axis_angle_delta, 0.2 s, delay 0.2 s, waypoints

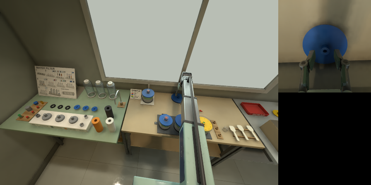R 866 -114 53, 5 0 -100, 0 100 0, 48. Base. Camera 38 181 801, 73 9 -67, 13 -99 0

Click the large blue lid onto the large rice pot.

position: 0.1 -0.1 -2.1
base: 0.0 0.0 0.0
